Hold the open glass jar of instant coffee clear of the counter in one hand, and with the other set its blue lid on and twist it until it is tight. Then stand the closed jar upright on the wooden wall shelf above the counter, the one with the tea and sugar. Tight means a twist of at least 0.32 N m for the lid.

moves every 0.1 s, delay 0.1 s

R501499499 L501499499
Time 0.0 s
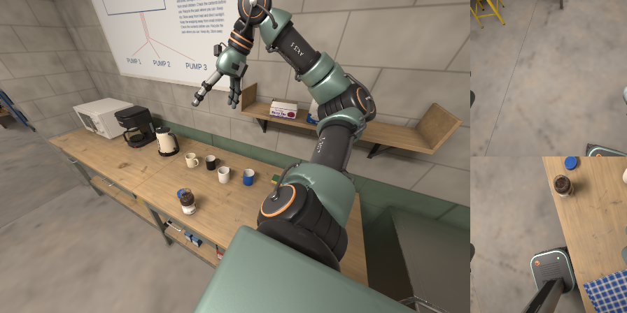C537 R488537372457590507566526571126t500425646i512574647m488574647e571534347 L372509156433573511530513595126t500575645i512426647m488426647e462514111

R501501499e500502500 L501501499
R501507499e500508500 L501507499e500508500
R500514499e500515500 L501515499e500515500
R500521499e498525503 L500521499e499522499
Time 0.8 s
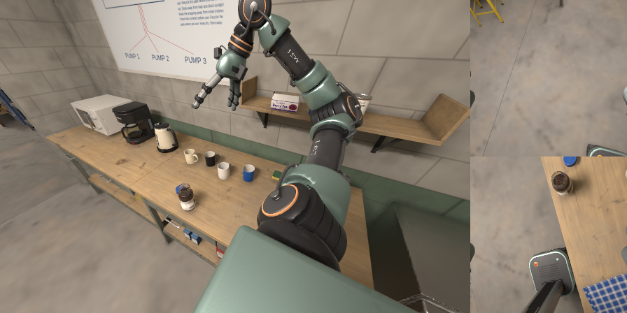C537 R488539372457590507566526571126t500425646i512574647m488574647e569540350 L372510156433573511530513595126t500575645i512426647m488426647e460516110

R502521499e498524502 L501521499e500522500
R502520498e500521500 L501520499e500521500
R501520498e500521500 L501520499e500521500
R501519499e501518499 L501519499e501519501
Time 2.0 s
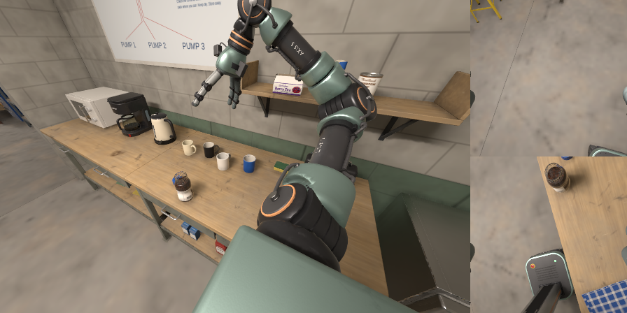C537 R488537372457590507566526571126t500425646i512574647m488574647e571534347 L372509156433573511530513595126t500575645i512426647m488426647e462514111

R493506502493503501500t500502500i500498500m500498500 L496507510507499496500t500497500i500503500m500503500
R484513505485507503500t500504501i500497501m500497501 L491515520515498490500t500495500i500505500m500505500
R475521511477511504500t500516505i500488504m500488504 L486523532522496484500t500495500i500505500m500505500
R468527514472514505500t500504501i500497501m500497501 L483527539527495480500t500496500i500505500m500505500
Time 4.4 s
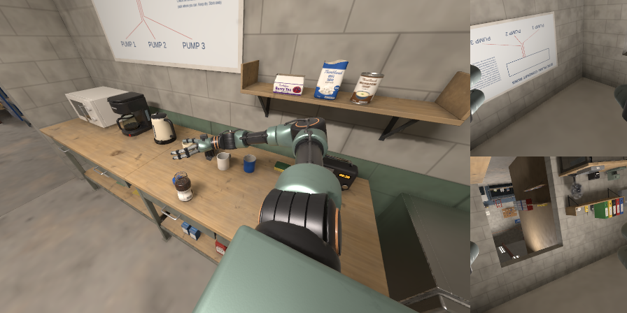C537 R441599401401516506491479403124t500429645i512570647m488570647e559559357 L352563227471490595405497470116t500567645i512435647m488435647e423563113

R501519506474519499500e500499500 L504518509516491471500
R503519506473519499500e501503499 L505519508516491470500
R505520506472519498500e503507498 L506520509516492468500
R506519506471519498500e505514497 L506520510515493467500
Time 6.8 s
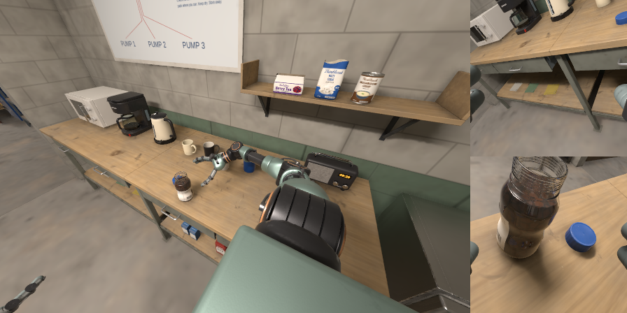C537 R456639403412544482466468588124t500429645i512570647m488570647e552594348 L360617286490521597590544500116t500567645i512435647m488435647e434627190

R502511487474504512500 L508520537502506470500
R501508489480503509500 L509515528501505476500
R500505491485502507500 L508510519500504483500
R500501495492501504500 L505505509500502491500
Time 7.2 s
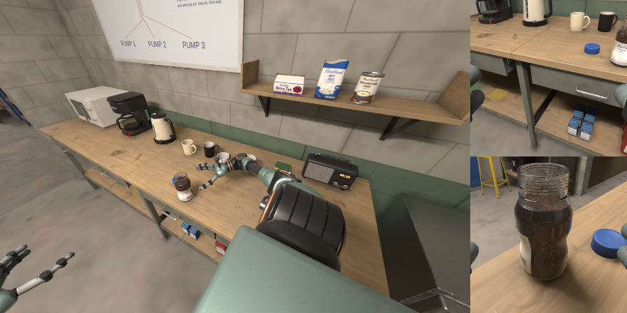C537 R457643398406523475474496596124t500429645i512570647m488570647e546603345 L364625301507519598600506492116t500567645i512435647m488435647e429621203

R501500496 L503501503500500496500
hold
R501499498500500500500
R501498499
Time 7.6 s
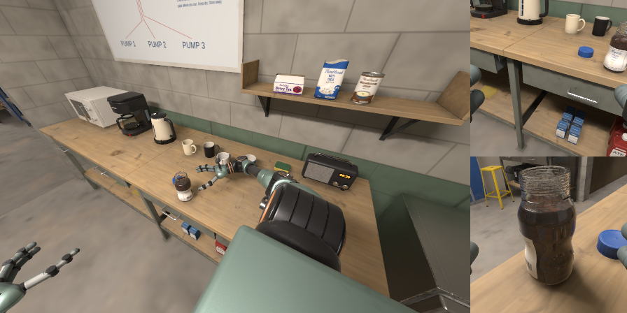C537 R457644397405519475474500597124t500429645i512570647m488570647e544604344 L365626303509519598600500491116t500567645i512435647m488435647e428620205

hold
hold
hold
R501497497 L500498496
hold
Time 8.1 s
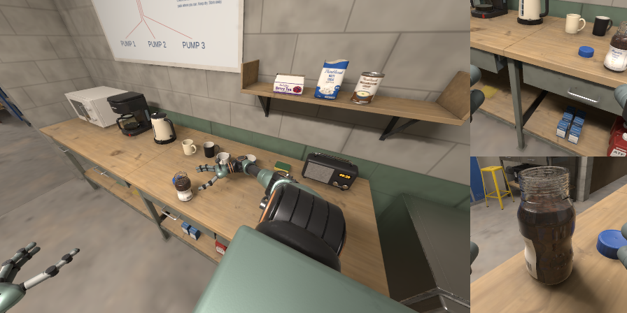C537 R457643397405519475474500597124t500429645i512570647m488570647e544604344 L365626302508519598600500491116t500567645i512435647m488435647e429620205

hold
hold
hold
R491504495500500502500t500506500i500495500m500495500
R481510491499500504500
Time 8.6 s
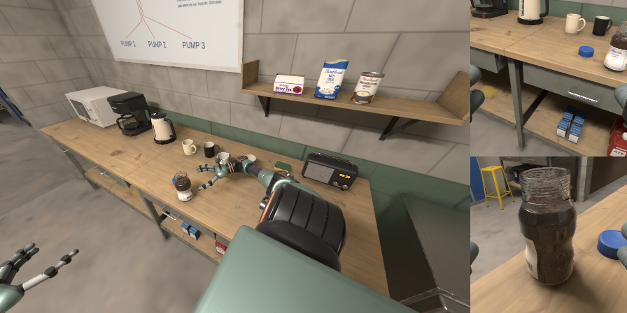C537 R457643397405519475474500597124t500429646i512570647m488570647e544604344 L365626302508519598600500491116t500567645i512435647m488435647e428620205

R471510488498500505500
R467507488499501505500t500503500i500496500m500496500
R469504490499501504500i500496500m500496500
R475502491499500503500t500502500i500496500m500496500
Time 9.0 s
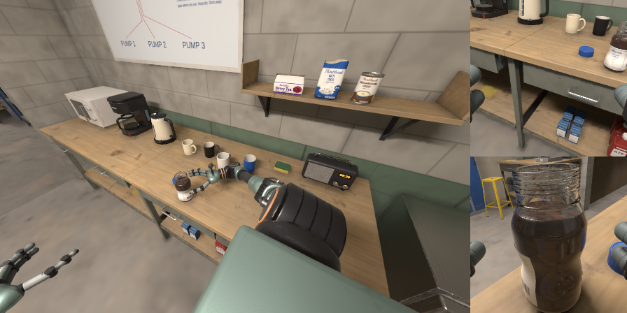C537 R443648393404511475475500597109t500436646i512562647m488562647e532610341 L365626302508519598600500491116t500567645i512435647m488435647e429620205

R482500493500500502500t500503500i500496500m500496500
R488500495t500503500i500496500m500496500
R495499497t500503500i500496500m500496500
Rt500503500i500496500m500496500
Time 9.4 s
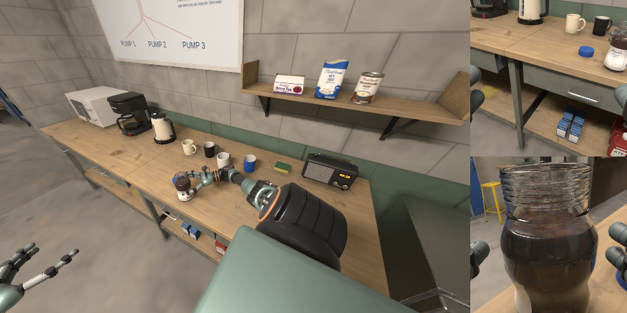C537 R437648391404509475475500597101t500439646i512558647m488558647e527611341 L365626302508519598600500491116t500567645i512435647m488435647e429620205

Rt500503500i500496500m500496500
Rt500503500i500496500m500496500
Rt500503500i500496500m500496500
Rt500503500i500495500m500495500
Rt500504500i500495500m500495500
Rt500504500i500495500m500495500
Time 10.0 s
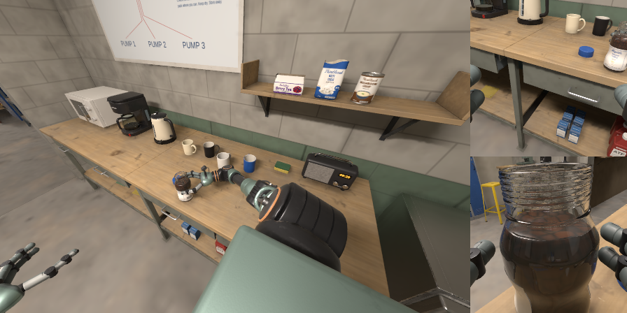C537 R437648391404509475475500597090t500444646i512551647m488551647e527611341 L365626302508519598600500491116t500567645i512435647m488435647e429620205

R500499498500500501500t500504500i500495500m500495500
Rt500503500i500495500m500495500
R500498498t500504500i500495500m500495500
Rt500504500i500501500m500501500
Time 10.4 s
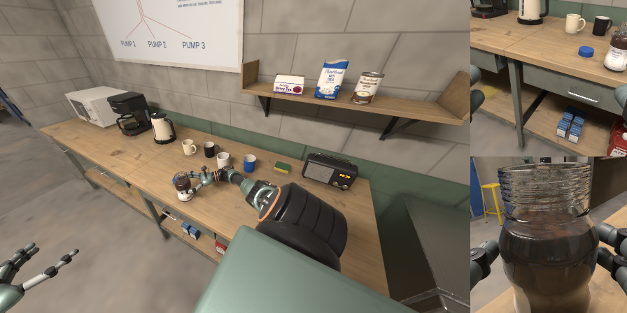C537 R437649391404508475475500597081t500448646i512546647m488547647e527611341 L365626302508519598600500491116t500567645i512435647m488435647e429620205

Rt500504500i500501500m500501500
R501498498t500504500
Rt500504500
Rt500499500i500499500m500499500
Rt500512499i500489500m500489500
Rt500526496i500479498m500479498
Rt500536492i500472496m500472496
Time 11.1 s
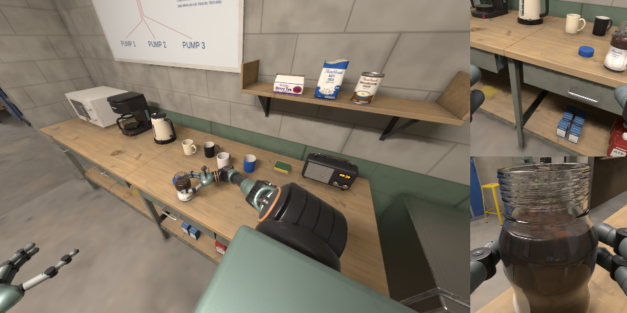C537 R437648391404508475475500597073t500454646i512545647m488545647e527611341 L365626302508519598600500491116t500567645i512435647m488435647e429620205

hold
Rt500537491i500471495m500471495
Rt500536491
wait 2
R494489495500497500500
R485479491500495500500
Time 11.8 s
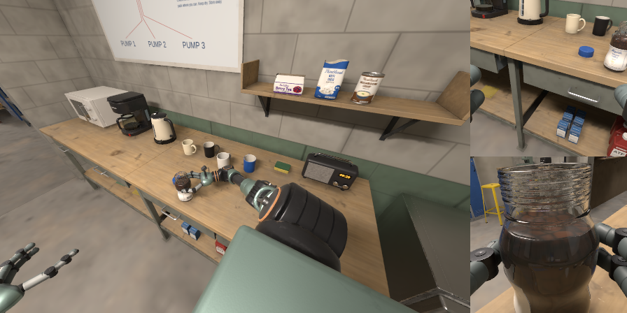C537 R437648391404509474474500596072t500455645i512544647m488545647e526611341 L365626302508519598600500491116t500567645i512435647m488435647e429620205

R473468484500493500500
R467466477500491500500
R462469470501491501500
R461479467500492500500
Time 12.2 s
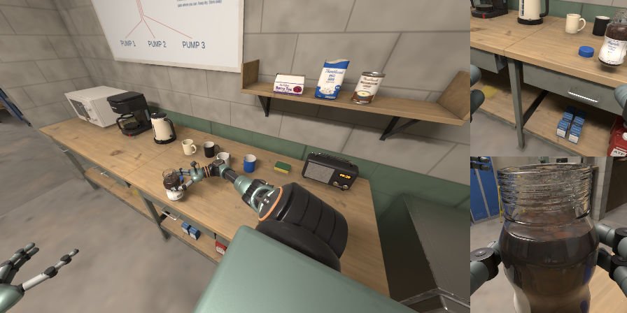C537 R423636383408509463462500593072t500456645i512544647m488545647e522611341 L365626302508519598600500491116t500567645i512435647m488435647e429620204

R460486464500493500500
R460488463500494500500
R461490461500495501500
R461490461500495501500
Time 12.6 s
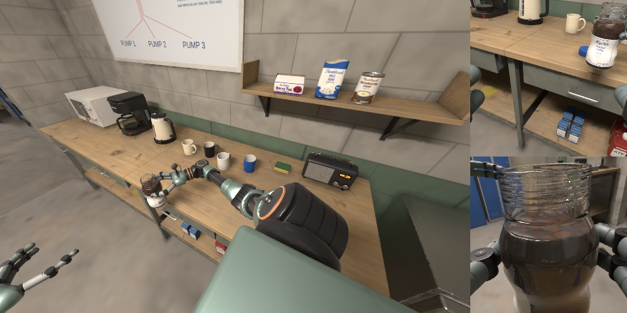C537 R409632370411509455455500589072t500456645i512544647m488545647e514613337 L365626302508519598600500491116t500567645i512435647m488435647e429620204

R462491460500495500500
R462490460500496500500
R464491459501496500500
R464490458501496500500
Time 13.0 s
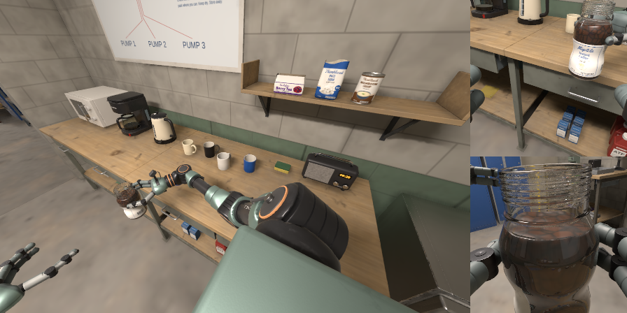C537 R392630354414508449449501586072t500456645i512544647m488545647e503615331 L365626302508519598600500491116t500567645i512435647m488435647e429620205

R465490458500496500500
R466489459500497500500
R469490462500497500500
R474490466
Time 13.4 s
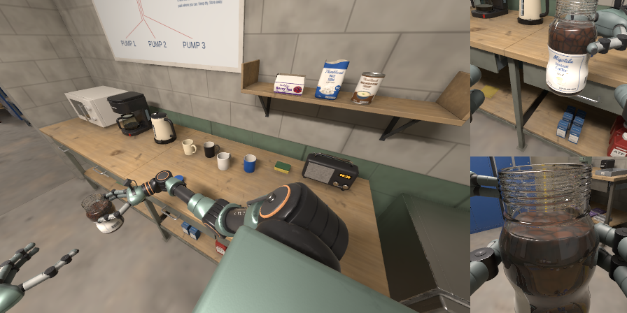C537 R377626337417509445445500583072t500456645i512544647m488545647e491615323 L365626302508519598600500491116t500567645i512435647m488435647e429620205

R481492474500499500500
R488493482500499501500
R495495491
hold
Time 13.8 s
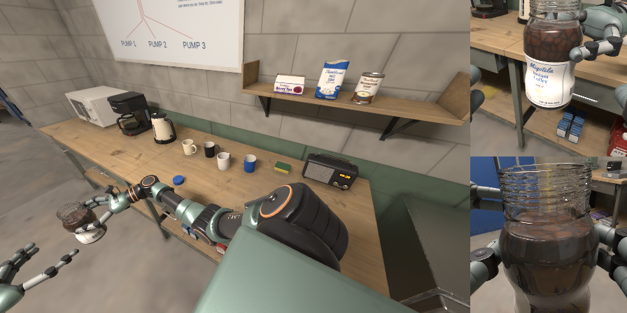C537 R369624327418508443443500582072t500456645i512544647m488545647e484614317 L365626302508519598600500491116t500567645i512435647m488435647e430620205

R502498499
hold
L502500501t500494500i500504500m500504500
L503506510502500500500t500493500i500505500m500505500
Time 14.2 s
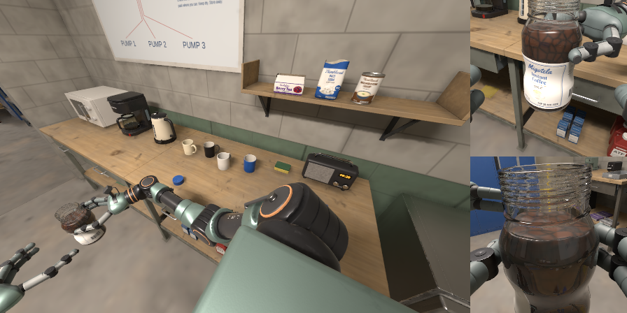C537 R369624327418508443443500582072t500456645i512544647m488545647e484614317 L365626302508519598600500491115t500567645i512435647m488435647e429620205

L504512521504501500500
L505513531505500500500i500504500m500504500
L506511536505500500500i500505500m500505500
L505507535504500500500t500499500
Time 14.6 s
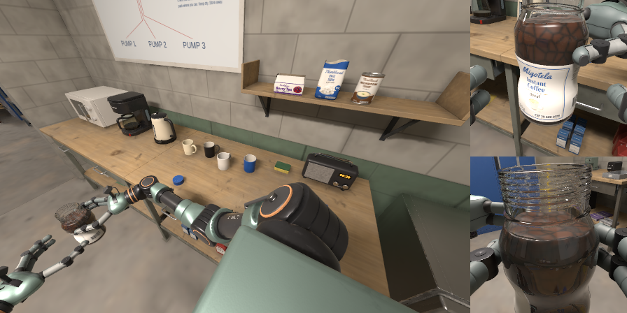C537 R369624327418508443443500582072t500456645i512544647m488545647e484614317 L367631314509513599600500491102t500560645i512441647m488441647e428616212

L504503529503500500500t500498500i500505500m500505500
L504501520502500500500t500497500i500505500m500505500
L503500513t500496500i500505500m500505500
L502499506t500496500i500505500m500505500
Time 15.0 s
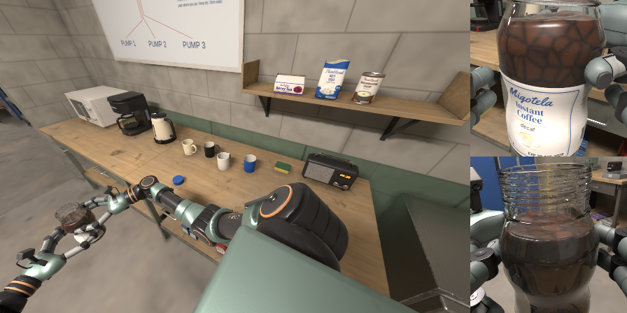C537 R369624327418508443443500582072t500456645i512544647m488545647e484614317 L368633324510509599600500490093t500557645i512447647m488447647e425609219

Lt500496500i500505500m500505500
Lt500497500i500505500m500505500
Lt500496500i500505500m500505500
Lt500496500i500505500m500505500
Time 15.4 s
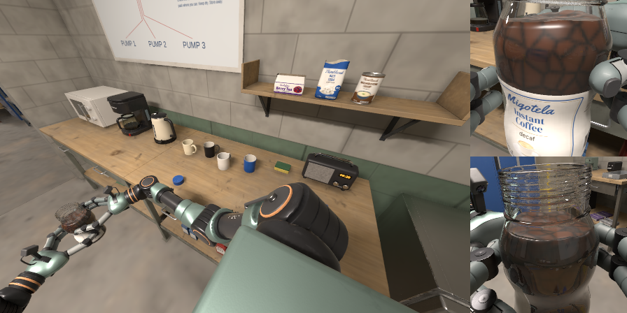C537 R369624327418508443443500582072t500456645i512544647m488545647e484614317 L368633325509509599600500490085t500554645i512452647m488452647e424608220

Lt500496500i500505500m500505500
Lt500496500i500505500m500505500
Lt500496500i500505500m500505500
Lt500496500i500505500m500505500
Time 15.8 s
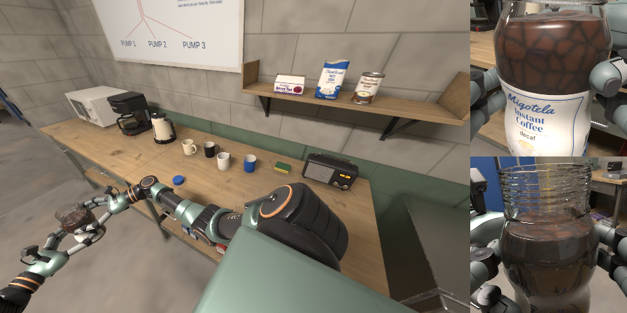C537 R369624327418508443443500582072t500455645i512544647m488545647e484614317 L368633325509509599600500491075t500549645i512457647m488457647e424608220

Lt500496500i500499500m500499500
R501497499 Lt500496500i500499500m500499500
Lt500495500
Lt500495500
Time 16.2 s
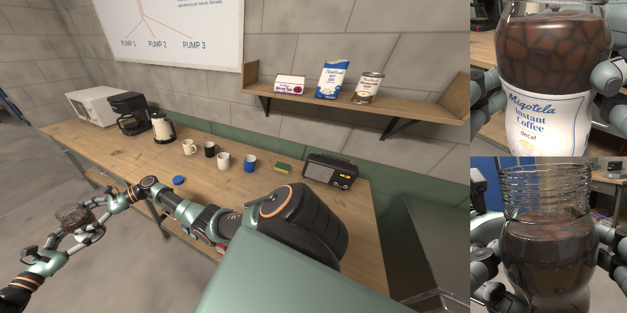C537 R369624327418508443443500582072t500455645i512544647m488544647e484614317 L368633325509509599600500490070t500544645i512457647m488457647e424608220

Lt500499500
Lt500488499i500511499m500511499
Lt500475495i500521497m500521497
Lt500465490i500528494m500528494
Li500527495m500527495
Lt500465490i500529494m500529494
hold
L502498498
L503497498
hold
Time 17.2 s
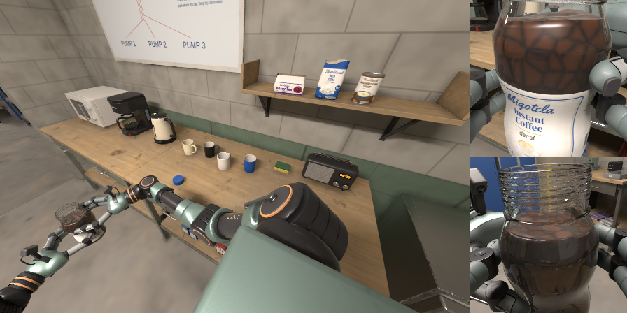C537 R369624327418508443443500582072t500455645i512544647m488544647e484614317 L368633325510510599600500490065t500541645i512459646m488459646e424608220

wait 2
R501499499t500519498i500485499m500485499
Rt500501500i500500501m500500501
Rt500499500i500501500m500501500
Rt500498500i500503500m500503500 L502497498501500500500
Rt500497500i500504500m500504500
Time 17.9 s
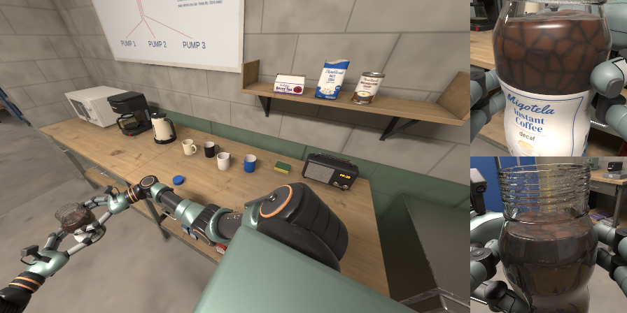C537 R369624327418508443443500582076t500452645i512546647m488546647e484614317 L368633325510510599600500490065t500541645i512459646m488459646e425609219

Rt500493500i500508500m500508500
Rt500488500i500510500m500510500
Rt500491500
Rt500496500
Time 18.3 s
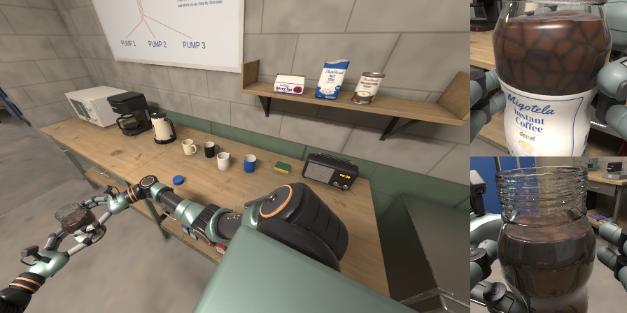C537 R369624327418508443443500582090t500446645i512553647m488553647e484614317 L368633325510509599600500490065t500541645i512459646m488459646e425609219

hold
hold
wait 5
R508498503
R518496510
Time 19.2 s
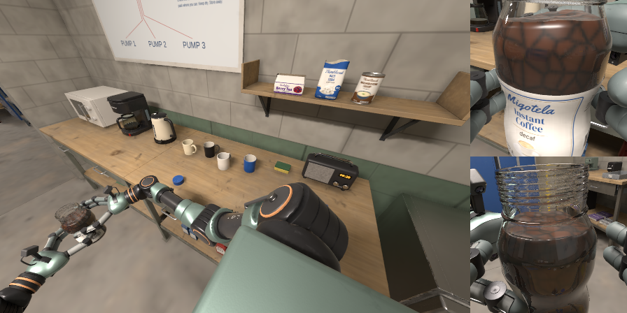C537 R369624327418508443443500582098t500442645i512557647m488557647e485615317 L368633325510509599600500490065t500541645i512459646m488459646e425609219

R531496521500500499500
R541497531500501498500
R541502540501505495500
R533509546502510490500
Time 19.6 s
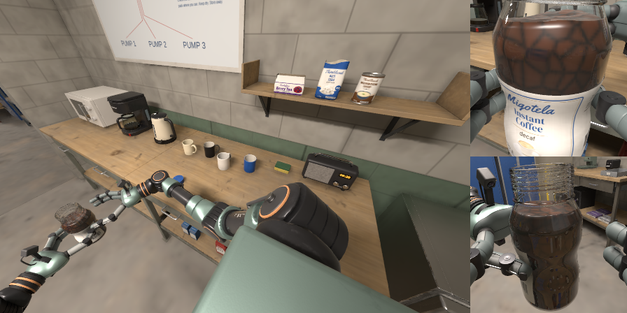C537 R380624336418510444443501582098t500442645i512557647m488557647e493617322 L368633325510509599600500490065t500541645i512459646m488459646e425609220

R526514549502513487500
R524517550502515486500
R525518550503516485500
R526518550503517485500
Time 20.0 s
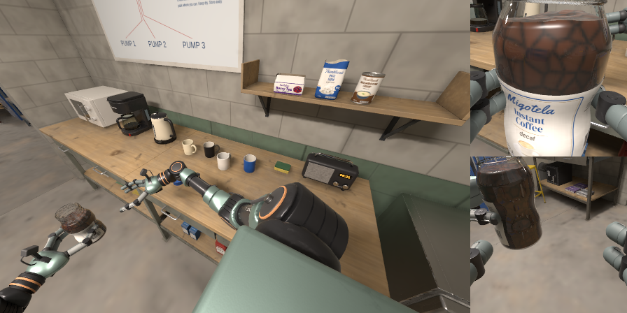C537 R393631359412528461462508592098t500442645i512557647m488557647e508616331 L368633325510509599600500490065t500541645i512459646m488459646e424609219

R527517550503518486500
R528517549503518486500
R528516548503518487500
R529517548503518487500
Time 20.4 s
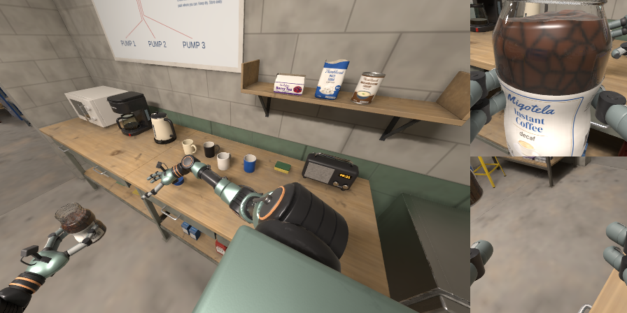C537 R403638378413545482484510598098t500442645i512557647m488557647e514614336 L368633325510509599600500490065t500541645i512459646m488459646e424609219

R530517546503518487500
R531516546503518488500
R531515543503518489500
R528512537503516491500
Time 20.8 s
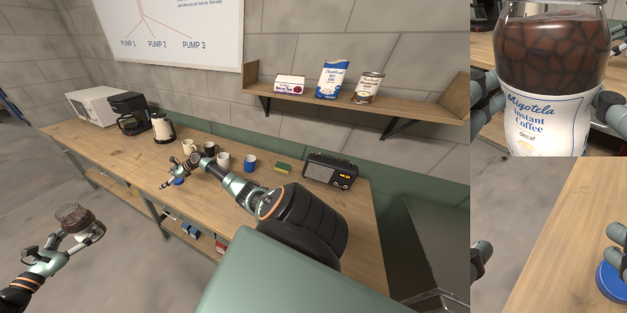C537 R416647400421561505512506599098t500442645i512557647m488557647e519611340 L368633325510509599600500490065t500541645i512459646m488459646e424609219

R525510530503514492500
R519506522502510494500
R512503512502506496500
R505500504
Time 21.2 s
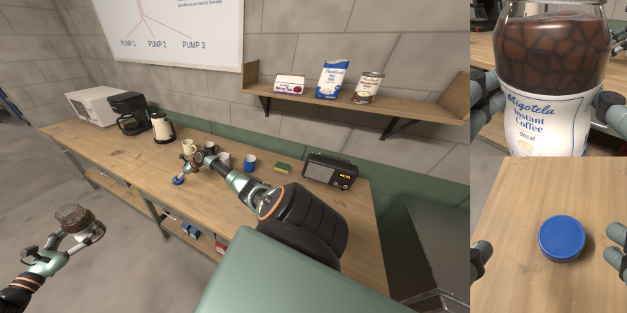C537 R426652415431569523532501595098t500442645i512557647m488557647e521609342 L368633325510509599600500490065t500541645i512459646m488459646e424609219

hold
hold
hold
hold
R494509502t500508500i500497500m500497500
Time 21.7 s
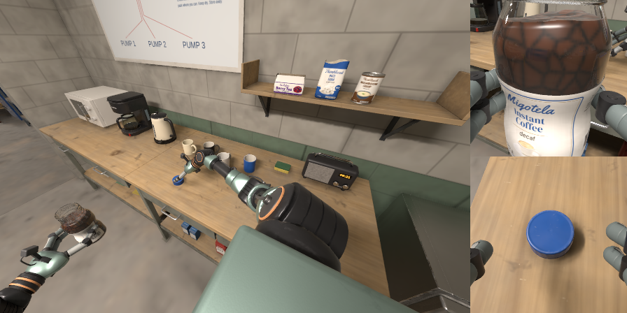C537 R427652415432570524533499594098t500442645i512557647m488557647e521610342 L368633325510509599600500490065t500541645i512459646m488459646e424609219

R486520505i500496500m500496500
R481528505
R482530505500500500500t500501500i500496500m500496500
R487524503i500496500m500496500
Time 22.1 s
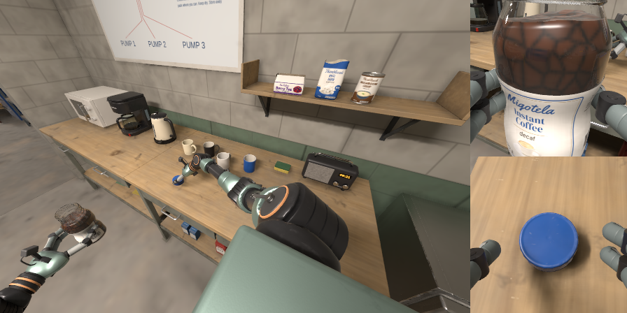C537 R421662418432570524533500595087t500449645i512554647m488554647e511608341 L368633325510509599600500490065t500541645i512459646m488459646e424609219

R493514500500501500500t500500501i500496500m500496500
R498505498t500502500i500496500m500496500
Rt500503500i500496500m500496500
Ri500496500m500495500
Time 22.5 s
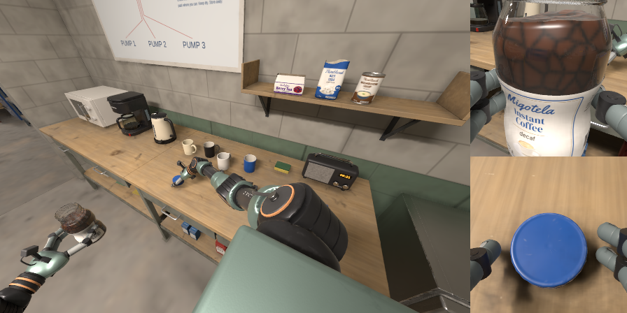C537 R418668419432569524533500594083t500450646i512549647m488550647e502604342 L368633325510509599600500490065t500541645i512459646m488459646e424609219

Rt500503500i500496500m500495500
Ri500495500m500495500
Rt500503500i500495500m500495500
Rt500503500i500495500m500495500
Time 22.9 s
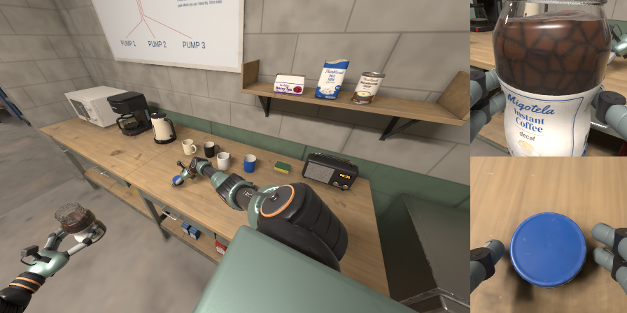C537 R418668419432570524533500594075t500453646i512543647m488546647e501604341 L368633325510509599600500490065t500541645i512459646m488459646e424609219

Ri500495500m500495500
Rt500503500i500495500m500495500
Rt500504500i500495500m500495500
Rt500504500i500495500m500495500
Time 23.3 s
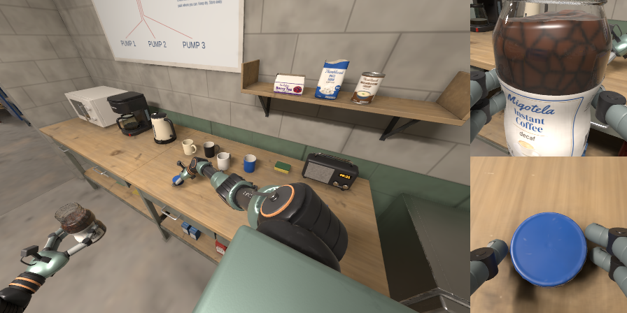C537 R418668419432570524533500594068t500456646i512539647m488544646e501604341 L368633325510509599600500490065t500541645i512459646m488459646e424609219

Rt500505500i500495500m500495500
Rt500500499i500499500m500495500
Rm500495500
Rt500499500m500495500
Rt500506500i500495499m500497500
